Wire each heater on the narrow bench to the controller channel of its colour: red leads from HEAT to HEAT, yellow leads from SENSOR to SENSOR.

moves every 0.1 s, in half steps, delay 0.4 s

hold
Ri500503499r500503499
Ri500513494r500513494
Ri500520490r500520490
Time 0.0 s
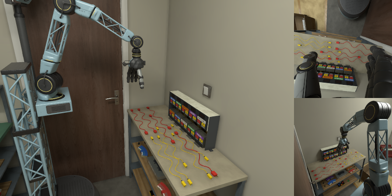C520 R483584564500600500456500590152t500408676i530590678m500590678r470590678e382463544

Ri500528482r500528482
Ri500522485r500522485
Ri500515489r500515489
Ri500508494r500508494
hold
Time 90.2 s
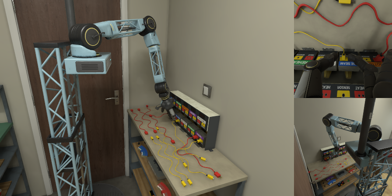C520 R551660584537593509477499597029t500473676i530624658m500525678r470625657e495487607

R453494477500552500500
R453498477499552502500
R453502477499554502500
R454504476498554499500
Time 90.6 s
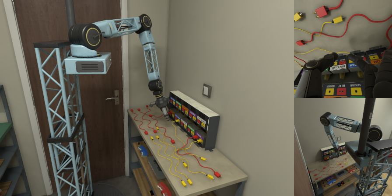C520 R542658579538593497510500600030t500472676i530622659m500525678r470625657e489485611

R456508477498552499500
R458514478499550502500
R459520478499546502500
R467528480500538500500
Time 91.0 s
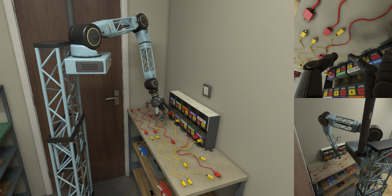C520 R531657573532593481553499585030t500472676i530622659m500525678r470625657e482485616

R473534486500528500500
R484532492499518502500
R494526494500510500500
R497518496500504500500
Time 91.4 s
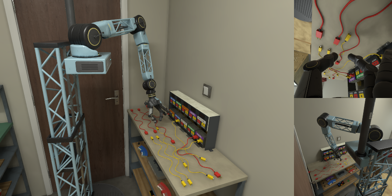C520 R521661568523593470580500561030t500472676i530622659m500525678r470625657e479489618

R498512499
R500508500
hold
hold
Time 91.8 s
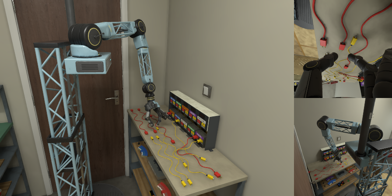C520 R518667566519593468587500550030t500472676i530622659m500525678r470625657e480495619

hold
R500510496500502500500
R499520493
R501524494
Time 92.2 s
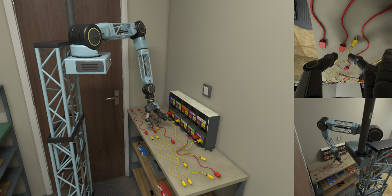C520 R518669566519593467586500550030t500472676i530622659m500525678r470625657e480496619

R502524496
R499524497500502500500
R499524497
R500522500
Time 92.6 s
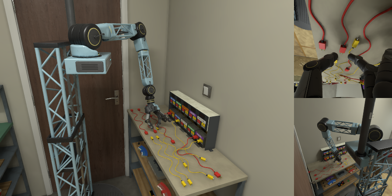C520 R518672565519593467587500549030t500472676i530622659m500525678r470625657e481498619

R500518500502502501500
R500512500
R501508498
R500504500
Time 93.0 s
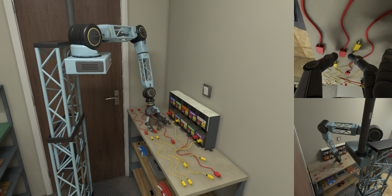C520 R518677565518593467587500549030t500472676i530622659m500525678r470625657e481504619

hold
hold
Rt500503500i500502498m500496500
Rt500504500m500495500
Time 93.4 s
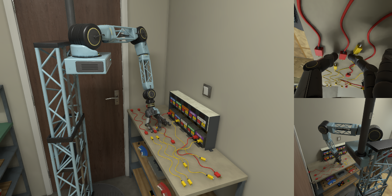C520 R518679565517593467588500548029t500473676i530622659m500525678r470625657e483506618

Rm500495500
Rt500505500m500495500
hold
Rt500505500
Rt500504499m500493498
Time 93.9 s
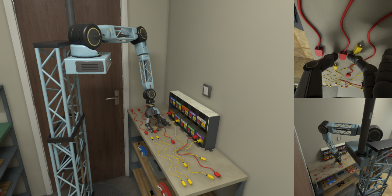C520 R518679565517593467588501548025t500474676i530622660m500522678r470625657e483506618

Rt500514495i500500499m500479491r500497503
Rt500523490i500496503m500466482r500493506
Rt500525489i500493505m500465481r500491507
Ri500494505m500467482r500492506
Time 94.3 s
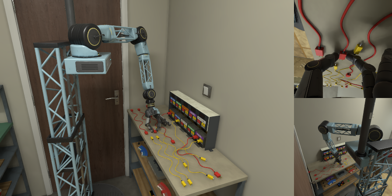C520 R518679565517593467588501548020t500476676i530621660m500519678r470625657e483506618

R502504501t500525489i500496503m500465482r500492506
Rt500526488i500498501m500465481r500492505
R502506501t500525489r500492505
Ri500498501r500492505
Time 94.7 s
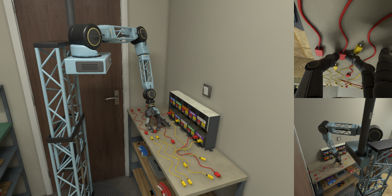C520 R518679565517593467588501548015t500477675i530612667m500516677r470617663e483506618

Ri500495503r500492505
Ri500493504r500492505
Rr500493504
hold
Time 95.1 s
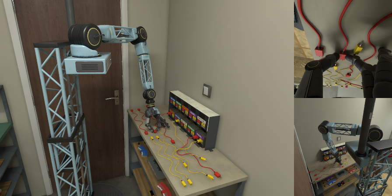C520 R518679565517593467588501548015t500478675i530610669m500516677r470608669e483506618

Ri500513491r500514491
Ri500514490r500515491
Rt500525489i500514489r500515491
Rt500521491i500511491r500514489
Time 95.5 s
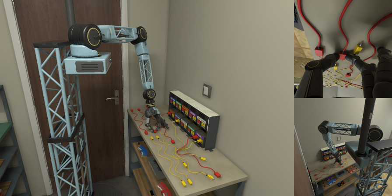C520 R518679565517593467588500548015t500478675i530607671m500516677r470599675e483506618

Ri500507494r500511491
Rr500505495
Rr500505495
hold
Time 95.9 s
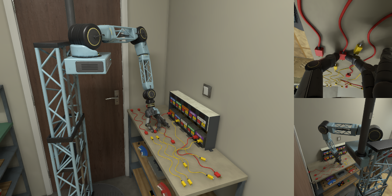C520 R518679565517593467588501548015t500478675i530618663m500516677r470615665e483506618

hold
hold
R503498499
R503488499501498498500
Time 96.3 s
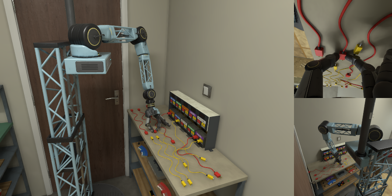C520 R518679565517593467588501548015t500477675i530625657m500516677r470618663e483506618

R504472500501494498500
R508460502501488498500
R511456501500480500500
R517458502500472500500
R521462502498464499500
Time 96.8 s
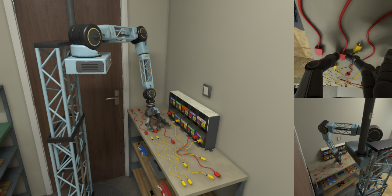C520 R519676565518593468587500550015t500477675i530625657m500516677r470618663e483503618

R526464502498458499500
R529468504500454500500
R534472504500454500500
R537478504500456500500
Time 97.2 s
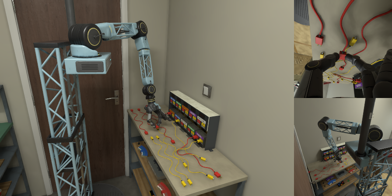C520 R523667566525593472575500566015t500477675i530625657m500516677r470618663e483494617

R538480504500456500500
R542486506500454500500
R546494504500454500500
R545502506500456500500
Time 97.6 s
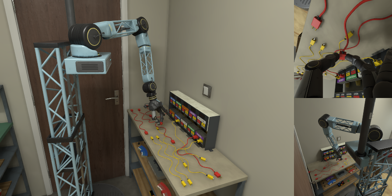C520 R529662567532593481551500586015t500477675i530625657m500516677r470618663e485490615

R543506505501456498500
R542512506501454498500
R543516505502454501500
R542518506502454501500
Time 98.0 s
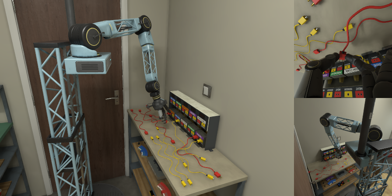C520 R539659569537593494515501599015t500477675i530625657m500516677r470618663e492488610

R540520505500456500500
R539522507500464500500
R536520508501472498500
R531516505503482499500
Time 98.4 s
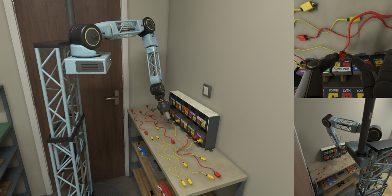C520 R548662571537593506485500599015t500477675i530625657m500516677r470618663e497491606

R522510505502490501500
R513506505
R508504502500498500500
R504502500
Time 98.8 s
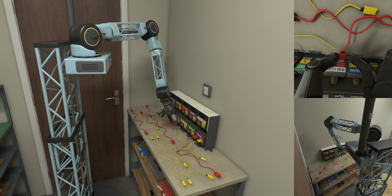C520 R556667572535593515460500592015t500477675i530625657m500516677r470618663e503497601

hold
R500500500
hold
hold
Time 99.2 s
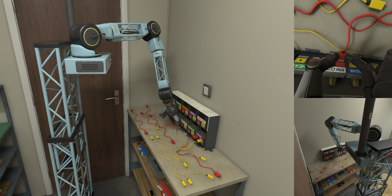C520 R559668573534593516457500590015t500477675i530625657m500516677r470618663e506498598

R512500504
R520500509
R524500510500498500500
R525500509
R524498506
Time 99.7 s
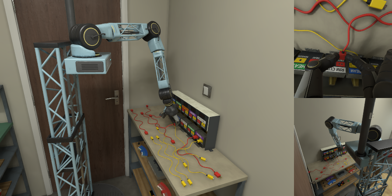C520 R559668574534593516457500590015t500477675i530625657m500516677r470618663e506498598

R521498507
R520502509
R519502508
R523502508
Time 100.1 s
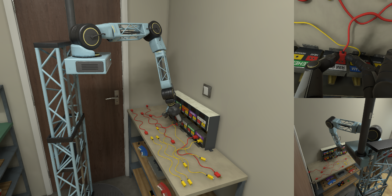C520 R564668576534593516456500590015t500477675i530625657m500516677r470618663e508498596

R523504508
R523504508
R525504509
R520504506
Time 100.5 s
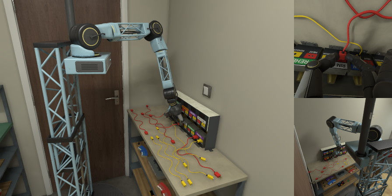C520 R568669577533593516456500590015t500478675i530625657m500516677r470618663e511498593

hold
hold
R512504504r500506495
R504502502
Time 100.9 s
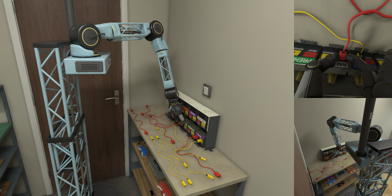C520 R569669577533593516456500590015t500478675i530625657m500517677r470618662e512498592

R498502499
R495500497
R493500496
hold
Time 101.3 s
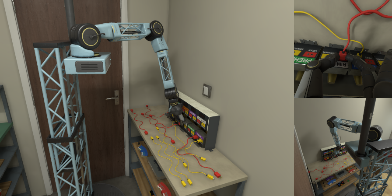C520 R569669577533593516456500590015t500478675i530625657m500516677r470622660e511497593

R493500496
hold
hold
Rt500493500i500501498m500507499r500502498
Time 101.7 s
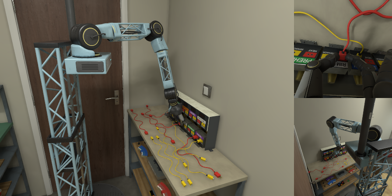C520 R569668577534593516456500590015t500478675i530625657m500516677r470624658e511498593

Rt500489500
Rt500487500i500502498r500503497
Rt500492500i500505495m500508500
Rt500500501i500505495m500505501
Rt500504501i500504496m500502502
Rt500505501i500504496m500499502
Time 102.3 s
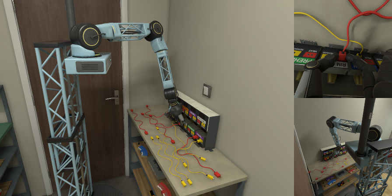C520 R568669577534593516456500590022t500474675i530623658m500519676r470625657e510498594

hold
hold
Ri500503497
hold
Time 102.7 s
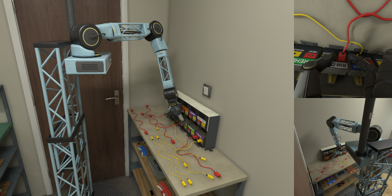C520 R568669577534593516456500590034t500469676i530624657m500526677r470625657e510498593

hold
R493492496t500501500i500500499m500501500r500500499
R483482493500502500500
R468472492500506500500r500501499
R454470489500512500500i500502498r500504496
R444472486500520500500i500503497
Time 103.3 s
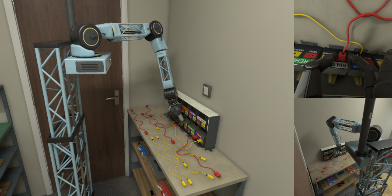C520 R568668577534593516456500590030t500471676i530626656m500525678r470625657e511498593

R442476485500528500500i500503497r500504496
R438480485500538500500i500503497
R436486484500544500500i500503497
R435488486498546499500i500503497
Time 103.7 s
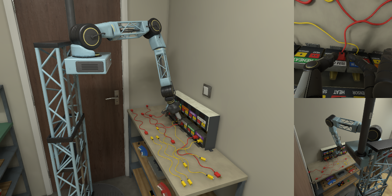C520 R561663575534593515461500592030t500472676i530621660m500525678r470622659e507493597

R435492486497546501500i500503497
R434494488499546502500i500503497
R437496487500546500500i500506494
R438498485498546499500
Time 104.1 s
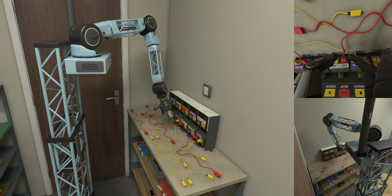C520 R548659572537593506486499599030t500472676i530619662m500525678r470622659e498488604

R435498486500544500500
R435500486499544502500
R438502485499546502500
R438506485499546502500
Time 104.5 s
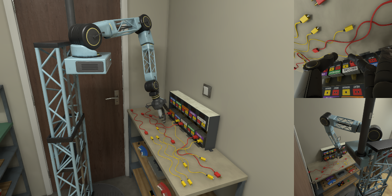C520 R532657568537593491526499597030t500472676i530618663m500525678r470622659e487486613

R437510487500546500500
R439516486500546500500
R444522486499544502500
R455528487499536502500
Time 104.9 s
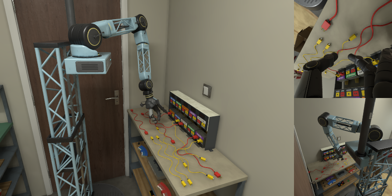C520 R518657564531593479557499582030t500472676i530619662m500525678r470622659e481486617

R466532491500528500500
R478530495500518500500
R488524496499510502500
R496518498
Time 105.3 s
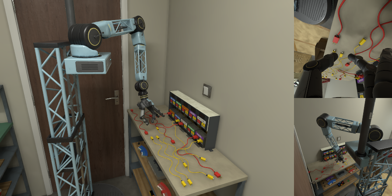C520 R505661561522593470581500559030t500472676i530619662m500525678r470622659e478490619

R500512500500502500500
R500508500
hold
hold
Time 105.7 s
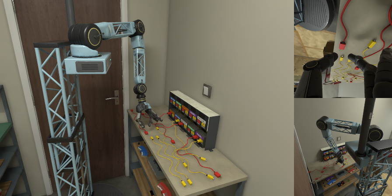C520 R501667560518593467588500548030t500472676i530619662m500525678r470622659e478494620

hold
R499510497
R499520497
R499524497
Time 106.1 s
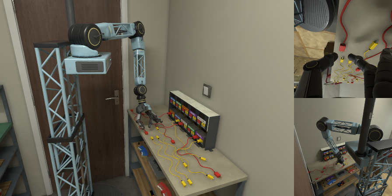C520 R501669560518593467588500547030t500472676i530619662m500525678r470622659e478496620

R500524500
R499524497
R499522497
R500520500
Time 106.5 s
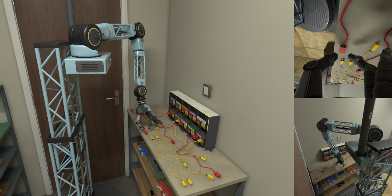C520 R501672560518593467588500548030t500472676i530619662m500525678r470622659e478500620

R500518500
R500514500
R500508500i500506495
R501506498i500506495
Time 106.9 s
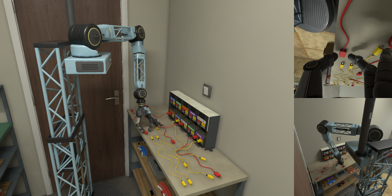C520 R501677559518593467588500548030t500472676i530619662m500525678r470622659e478504620

Ri500506494
Ri500503497
Ri500500499
Rt500501500i500499501m500498500r500503498
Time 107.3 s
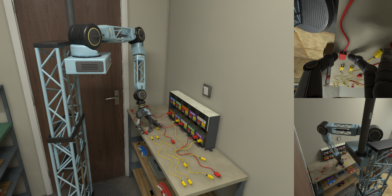C520 R501679559518593467588500548029t500473676i530623659m500525678r470622659e478506620

Rt500504500m500495500
hold
Rm500495500
Rt500504500m500495500
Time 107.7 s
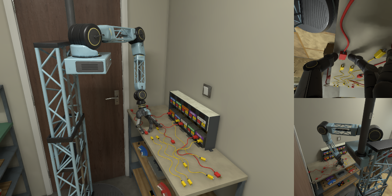C520 R501679559517593467588501548029t500473675i530625656m500525678r470623659e479506620

Rt500504500
Rt500504500
Rt500504499m500493498r500499501
Rt500514495i500494505m500478491r500494505
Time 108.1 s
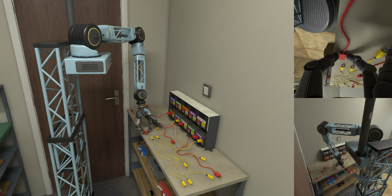C520 R500679559517593467588501547022t500475676i530625657m500520678r470624657e479506620

Rt500523490i500493506m500466482r500493506
R504504502t500526488i500493506m500464480r500492506
Rt500526489i500492506m500465481r500492506
Rt500526489i500492506r500492506
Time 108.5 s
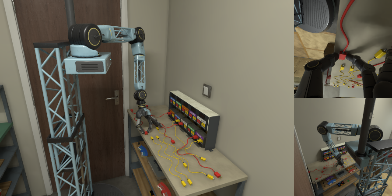C520 R500679559517593466588501547018t500476676i530624658m500517678r470623658e479506620

R501502498i500492506r500492505
Ri500492506r500492505
Rr500492505
Ri500492506r500492505
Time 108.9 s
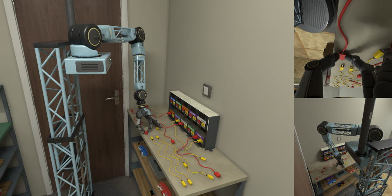C520 R501679559518593467588500548015t500477675i530619662m500515677r470614666e479506620

R499502497499500502500r500492505
Ri500492506r500492504
hold
Ri500510492r500514492
